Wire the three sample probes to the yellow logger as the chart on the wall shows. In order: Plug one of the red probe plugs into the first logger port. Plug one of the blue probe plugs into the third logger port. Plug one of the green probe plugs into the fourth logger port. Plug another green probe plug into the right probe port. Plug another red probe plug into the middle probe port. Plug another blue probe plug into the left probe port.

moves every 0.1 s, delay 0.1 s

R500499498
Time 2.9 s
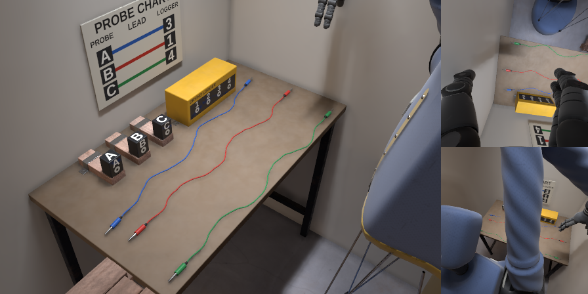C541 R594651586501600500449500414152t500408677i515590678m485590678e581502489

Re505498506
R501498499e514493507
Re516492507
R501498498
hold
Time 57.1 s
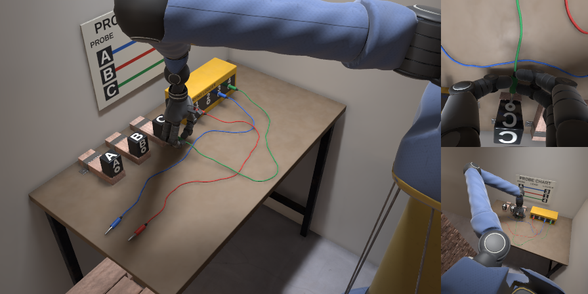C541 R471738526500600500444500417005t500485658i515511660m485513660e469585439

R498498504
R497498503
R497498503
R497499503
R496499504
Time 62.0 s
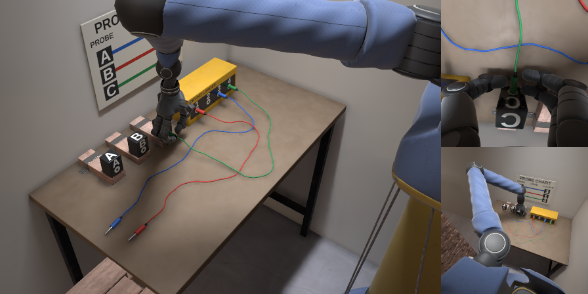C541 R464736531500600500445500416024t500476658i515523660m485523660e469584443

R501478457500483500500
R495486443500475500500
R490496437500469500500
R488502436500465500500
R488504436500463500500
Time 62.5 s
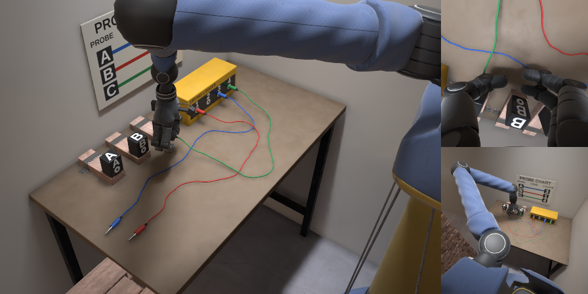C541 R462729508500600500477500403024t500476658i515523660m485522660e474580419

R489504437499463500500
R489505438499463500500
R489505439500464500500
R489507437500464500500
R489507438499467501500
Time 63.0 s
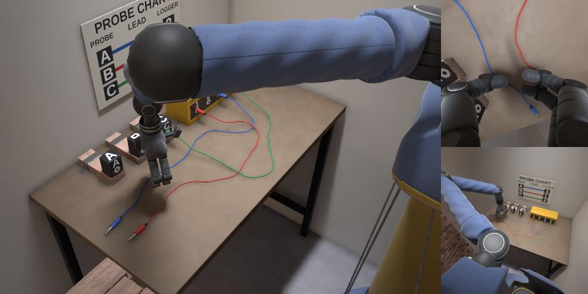C541 R455732475501600500544500410024t500476658i515523660m485522660e484586388

R490508442499471501500
R491507450499478500500
R493505460500485500500
R495503472500491501500
R498501482
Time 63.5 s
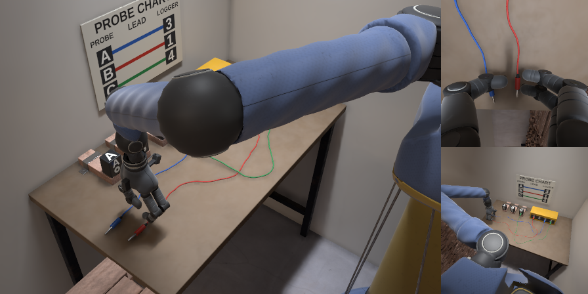C541 R449737447501600500580499440024t500476658i515523660m485522660e496591368

R500499492
R501499498499500500500
R501499500
hold
hold
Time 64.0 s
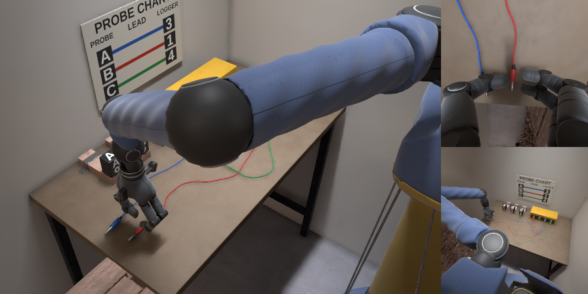C541 R448738442501600500582499443024t500476658i515523660m485522660e498592365

hold
R501507501500501500500
R501517501
R501522501500502501500
R501520500t500504500i500496500m500496500e495516504
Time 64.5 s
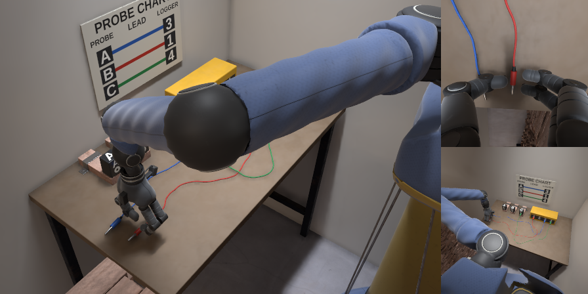C541 R448743442501600500581499442024t500476658i515523660m485522660e497594366

R501514500i500495500m500495500e495512505
R502508500t500504500i500495500
R502503500t500503500i500495500m500495500
Rt500503500i500495500m500495500
Rt500503500i500495500m500495500
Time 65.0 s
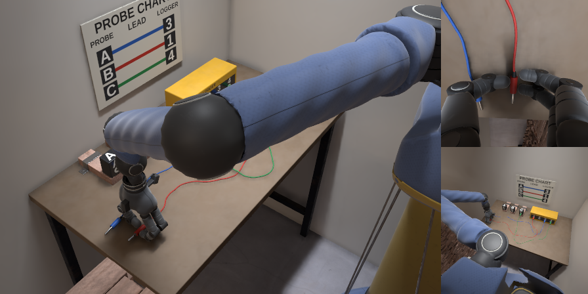C541 R448749442500600500581500441013t500481658i515517660m485517660e496599367

Rt500503500i500495500m500495500
Rt500499500i500495500m500501500
Rt500499500i500499500m500499500
Rt500505497i500497497m500496497
Rt500511494i500494495m500491495
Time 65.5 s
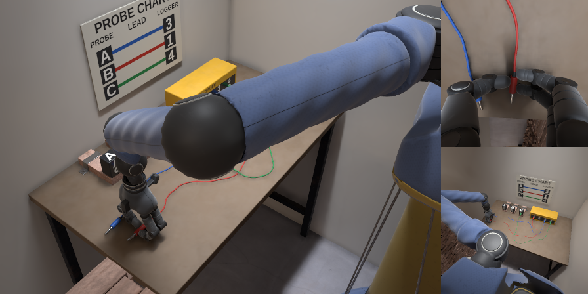C541 R448749442500600500581500441009t500481659i515512660m485514660e496599366

Rt500514492i500490494m500488494
Rt500513493i500489495
R501496501
R501487501m500488494
R502477503500503500500t500513493
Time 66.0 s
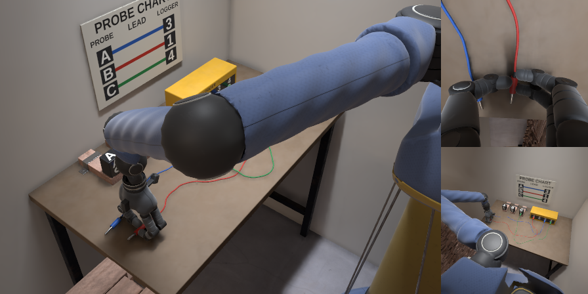C541 R448748442500600500581500441005t500485657i515511659m485513660e496599367

R503470516500514500500i500489494
R505470532500526500500
R506479545500534500500
R506490548500537499500
R506497547500538499500
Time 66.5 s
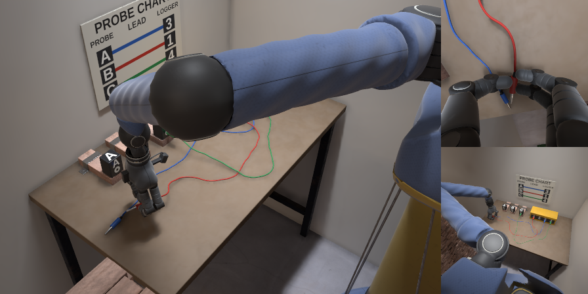C541 R450736456499600500552500414005t500485658i515511660m485512660e492588374

R506498545500538499500
R507498543500537500500
R507499544501537500500e480491544
R507501546501537500500e480494548
R506501548500537500500e480498551
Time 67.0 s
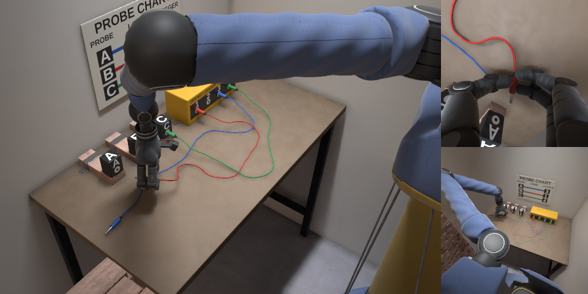C541 R453736480500600500485500401005t500485658i515511660m485512660e481582396

R506502546500532500500e483501547
R506502540500524500500
R505501529501514500500
R504500519
R503499508
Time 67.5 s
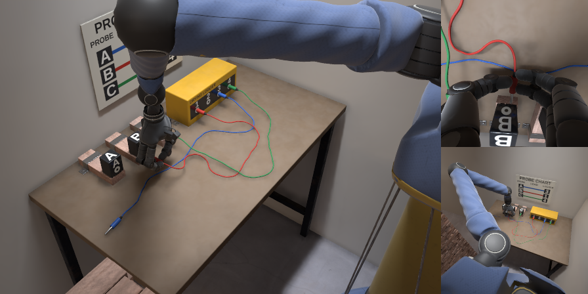C541 R455738500500600500444500417004t500485658i515511660m485512660e474580417

hold
R501498500500500500500
hold
hold
hold
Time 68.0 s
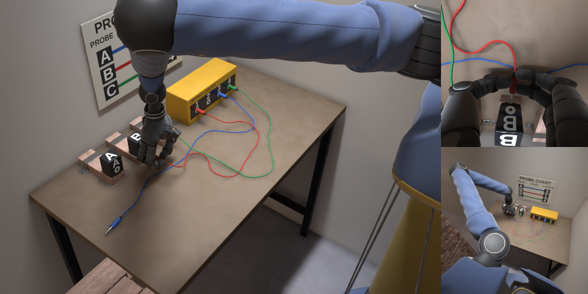C541 R455738502500600500444500417004t500485658i515511660m485512660e473581419

R501498500
R499498502
R497498503
R497498504
R497497503
R497497503
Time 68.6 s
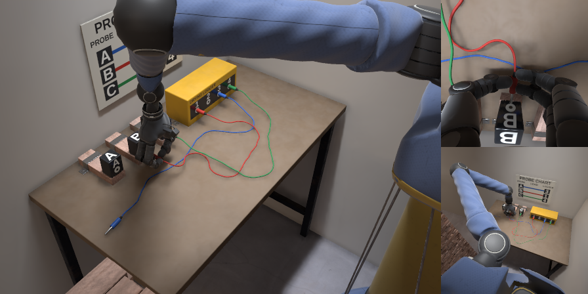C541 R454738503500600500444500417004t500485658i515511660m485512660e473581420

R497498503
R498498504
R498498504
R497498504
R496499504
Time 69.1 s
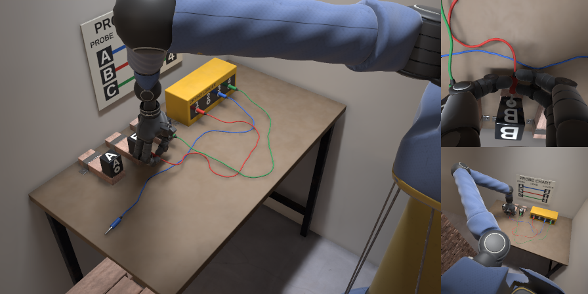C541 R452738505500600500444500417004t500485658i515511660m485513660e473581422

R496499504
R497498503
R497498503499500501500
R497498504
R496499505
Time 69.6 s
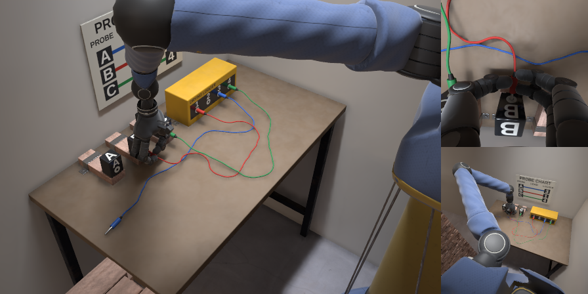C541 R449738506500600500444500417004t500485658i515511660m485513660e472582424

R495499505
R496499504
R495498505
R494498506
R493498506
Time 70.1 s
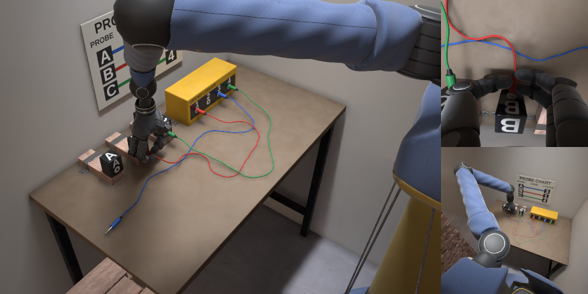C541 R447738508499600500444499417004t500485658i515511660m485513660e472582426

R494499506
R495498505
R495498505
R494498506
hold
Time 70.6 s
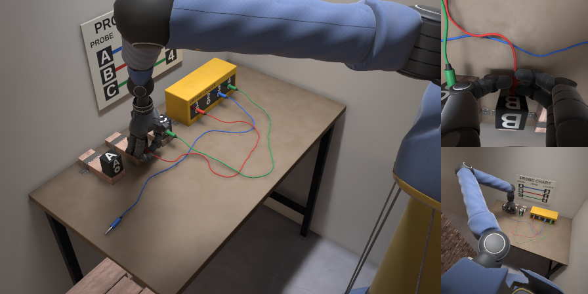C541 R446738509500600499444499417004t500485658i515511660m485513660e471582428

hold
hold
R499499502
R503499499
R504499498
R503498499
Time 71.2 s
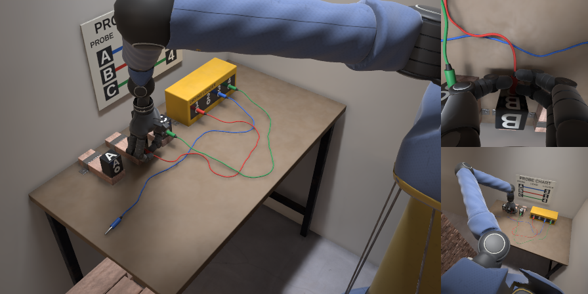C541 R446738509499600500444499417004t500485658i515511660m485513660e471582427

hold
hold
hold
R503499499500500500500
hold
hold
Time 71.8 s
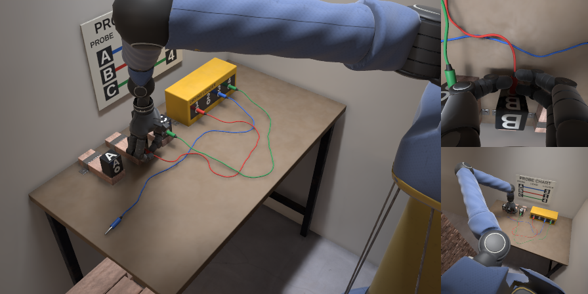C541 R446738509499600500444500417004t500485658i515511660m485513660e472582427

R503498499t500511494i500491495m500489495
Rt500504497i500499497m500497497
R503498499t500495500i500508500m500506500
Rt500491501i500511501m500510500
R502498499t500491501i500512501m500510500
Ri500507501m500506500
R501497500t500498500i500502500m500502500
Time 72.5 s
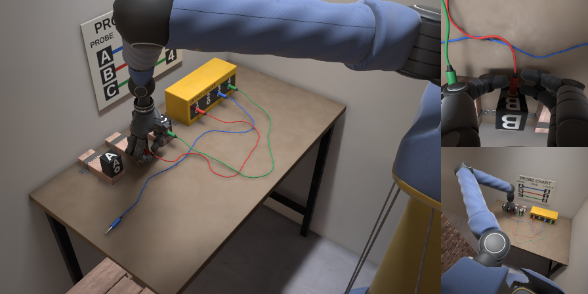C541 R446738509499600500444500417023t500476658i515522660m485522660e472582427

R502495500
R504488497500499500500
R507480491500496500500
R503477475500485500500
R496480460500472500500
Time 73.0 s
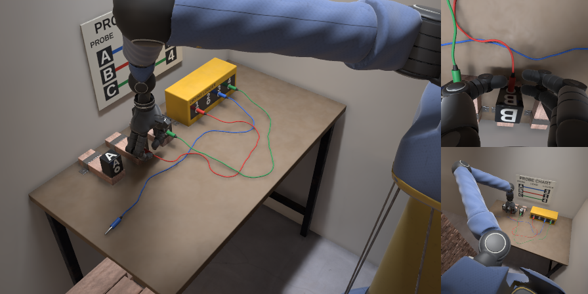C541 R448732506499600500448499414025t500475658i515523660m485523660e473579424

R491489453500464500500
R488498453500461500500
R487504457500461500500
R487505459500461500500
R488505459500461500500
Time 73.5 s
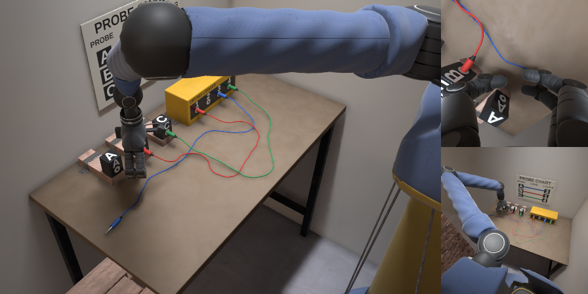C541 R441730482500600500513500401025t500475658i515522660m485523660e479581401

R488505458499461500500
R488506456499461501500
R487508455500462501500
R487509456500466501500
R489509460499473500500
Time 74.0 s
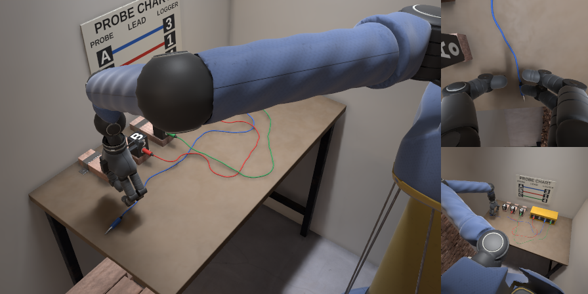C541 R433734459501600501575500434025t500475658i515522660m485523660e487592382

R492505471499484500500
R495503481500493501500
R499500491
hold
hold
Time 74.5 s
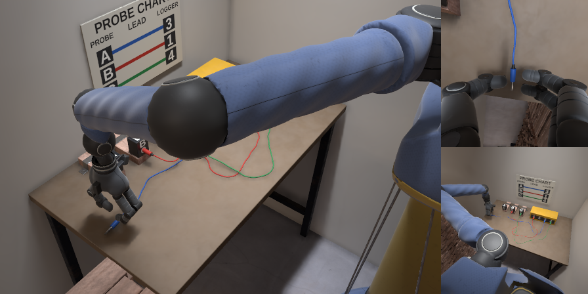C541 R430737448500600500587500451025t500475658i515522660m485523660e491597374

hold
hold
R500508501
R500517501
R500522501499500500500
R501521501t500505500i500496500m500496500
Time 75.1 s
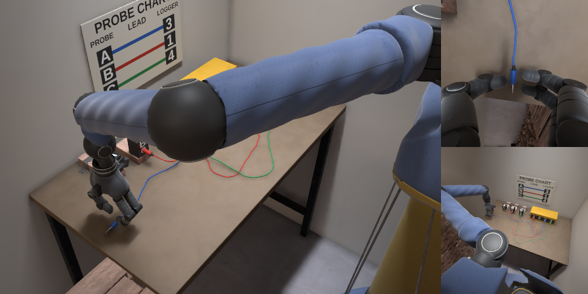C541 R429741448500600500587500450025t500475658i515522660m485523660e490599375

R502515501t500506500i500495500m500495500
R502508500i500495500
R502503499t500504500i500495500m500495500
Ri500495500m500495500
Rt500502500i500495500m500495500
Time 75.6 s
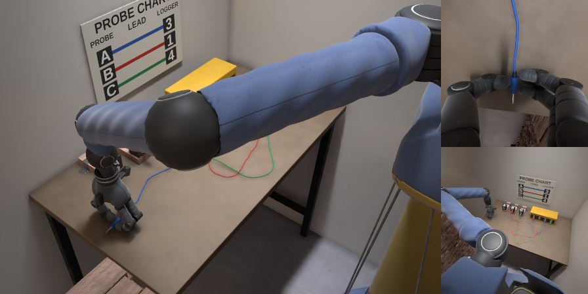C541 R429749448500600499587499450014t500481658i515517660m485518660e489605377

Rt500503500i500495500m500495500
Rt500498500i500495500m500501500
Rt500501499i500499499m500498499
Rt500507496i500495497m500494497
Rt500513493i500492495m500490495
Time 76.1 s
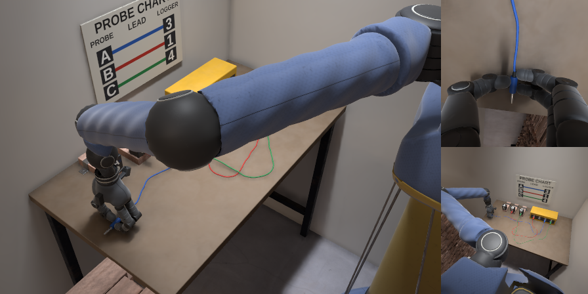C541 R429749448500600499587499450009t500482658i515512660m485515660e489605376

Rt500510495i500493496m500492496
Ri500492496m500492496
R502497501t500509496m500491496
R502488501t500509495
R501478501500502500500t500510495i500491496
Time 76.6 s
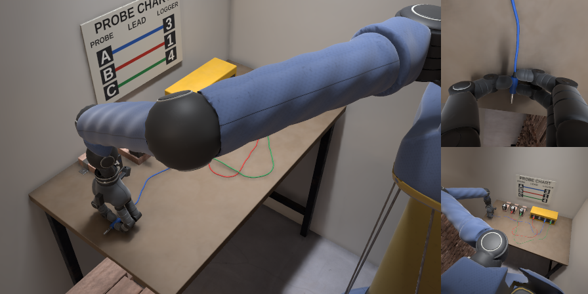C541 R430749448500600499587499450005t500484657i515512659m485513660e489605377

R502471505500514500500m500490496
R504471511500529500500m500490495
R506479517500536500500t500512494i500490495m500489495
R507488520500537500500t500513493i500489494m500488494
R507494522500537499500i500488494
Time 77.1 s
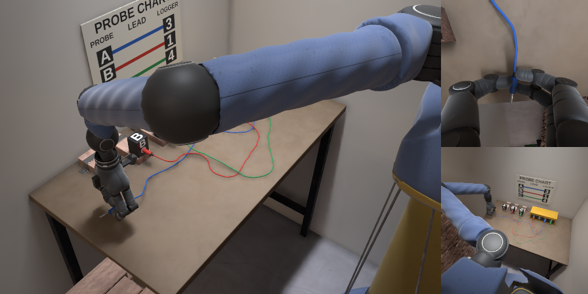C541 R431737452499600499564500424005t500485658i515511660m485513660e488592379

R506496522501538499500t500513492m500487493e488483526
R507497522501538499500e488484527
R508497521500537500500e489488525
R507498522500537500500e489490526
R507500523500537500500
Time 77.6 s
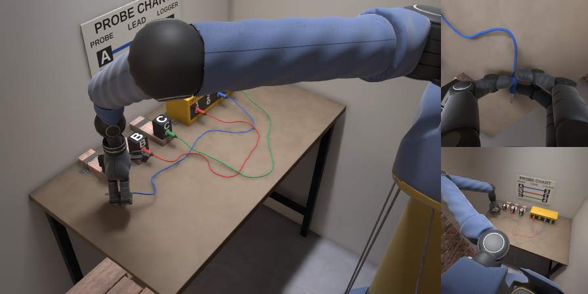C541 R434736464500600500501500400004t500485658i515511660m485513660e483582391

R508501526501536499500
R509502528501534499500
R507502522500523500500
R506502517500511500500
R504500509
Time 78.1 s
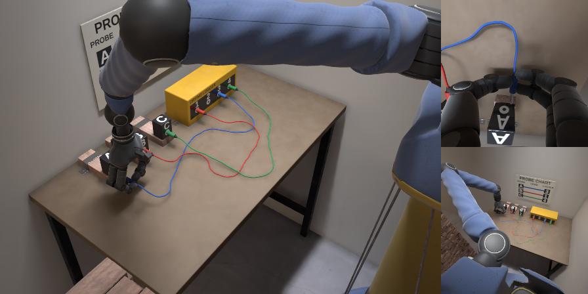C541 R437738477500600500444500417004t500485658i515511660m485513660e479577405

hold
hold
hold
hold
R500498501
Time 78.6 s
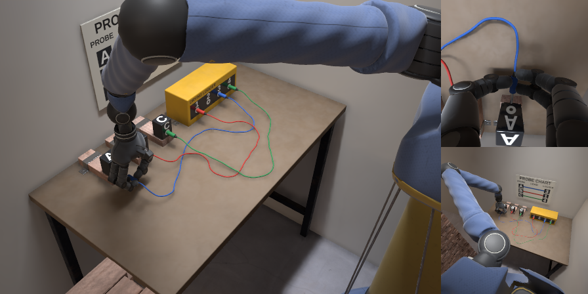C541 R438738479500600500442500418004t500485658i515511660m485513660e478577407

R499498502
R498498503500499501500
R497498503
R497498503
R497498503
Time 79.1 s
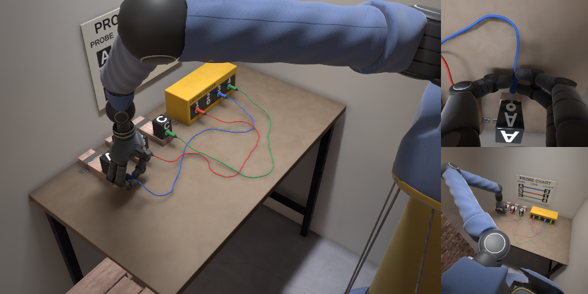C541 R436738480500600500443500418004t500485658i515511660m485513660e478578408

R497498503
R497498504
R497498504
R497498503
R497498503
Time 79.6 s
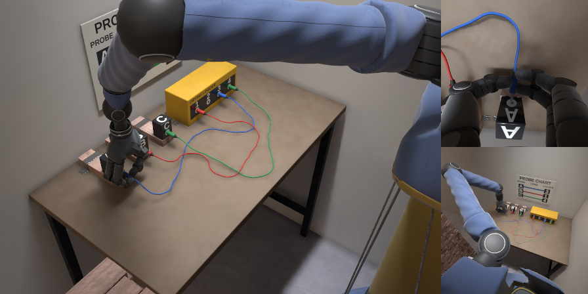C541 R434738482500600500443500418004t500485658i515511660m485513660e477578410

R497498504
R497498504
R497498503
R496498503
R496498504
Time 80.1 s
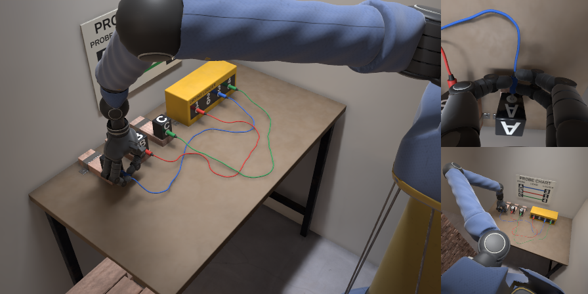C541 R432738483500600500443500418004t500485658i515511660m485513660e476579411

R496498505
R496498505
R495498505
R495498506
R493498506
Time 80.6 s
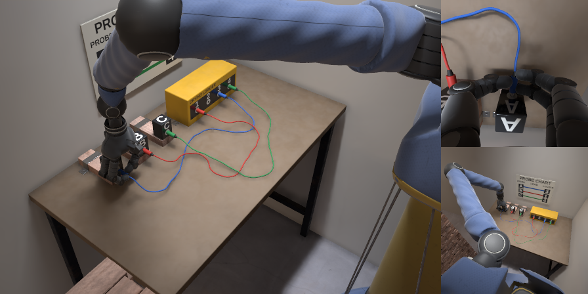C541 R430738485500600500443500418004t500485658i515511660m485513660e475579413

R493498506
R494498506
R495498505
R495498505
R494498505
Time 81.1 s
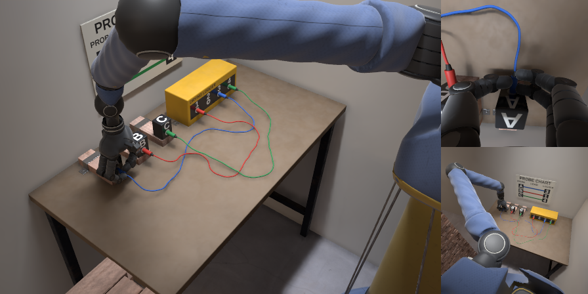C541 R428738486500600500443500418004t500485658i515511660m485513660e475580415

hold
hold
R499498502
R503498499
R504498499
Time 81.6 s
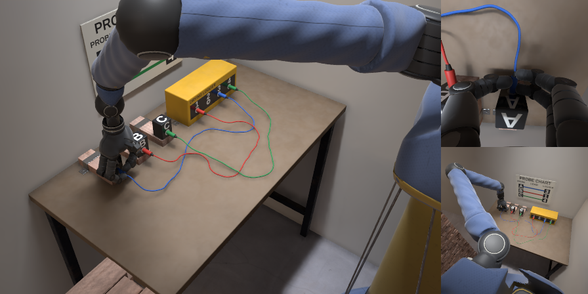C541 R428738486499600501443500418004t500485658i515511660m485513660e475580415

hold
hold
hold
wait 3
R502497499t500512493i500490494m500489494
Rt500504497i500499497m500497497
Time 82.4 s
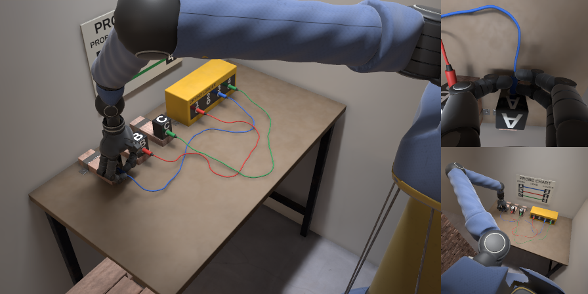C541 R429738486500600500443500418004t500485658i515511660m485513660e475579415

Rt500495500i500508499m500506499
Rt500491501i500511500m500509500
Rt500491501i500512501m500510500
Ri500507501m500506500
R502497500t500498500i500502500m500502500
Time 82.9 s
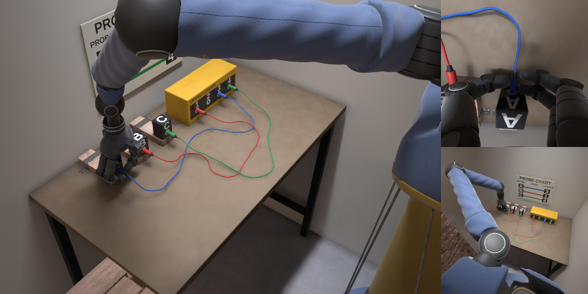C541 R429738486500600500443500418020t500478658i515520660m485521660e475579414

R502495500
R504489498
R508480495t500497500i500503500m500503500
R517466489t500490501i500510500m500510500
R525456483
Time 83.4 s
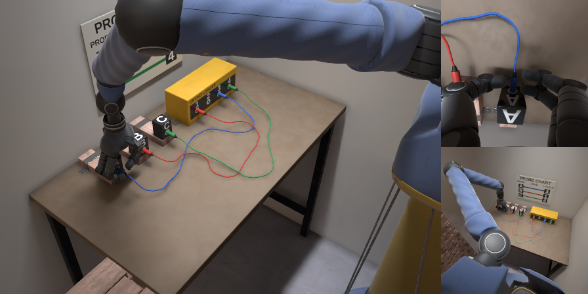C541 R430734485499600500443500418026t500475658i515523660m485523660e476576412

R530452479
R532455478
R529462480t500499499
R524470484
R517479489
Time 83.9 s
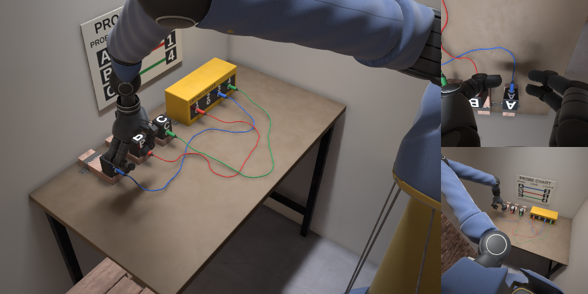C541 R444711475498600500443499418045t500465659i515533660m485532660e488557398

R511486493
R506492497
hold
hold
hold
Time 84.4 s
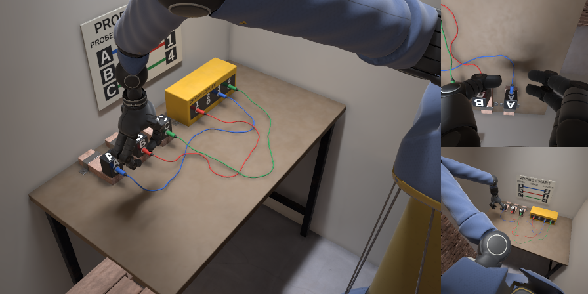C541 R449705471499600500443500418045t500465658i515533660m485533660e493551394

R502499500500499500500
hold
R501498500
hold
hold
